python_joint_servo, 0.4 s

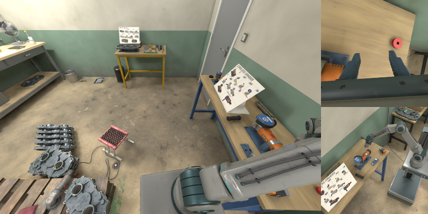R joints 95 39 24 91 -54 44 -143, 114 -637 140, -25 -40 -88, -93 -14 33, 56. Torso joints 538. Base. Camera 4 139 703, 71 -10 -70, -14 -99 0
arm.servo_j([1.663, 0.683, 0.427, 1.583, -0.946, 0.767, -2.497])
arm.gripper.move(0.056)
torso.move(0.538)
base.move(0.000, 0.000, 0.000)

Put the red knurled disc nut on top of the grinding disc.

arm.servo_j([1.874, 0.864, 0.556, 1.325, -0.691, 0.943, -2.728])
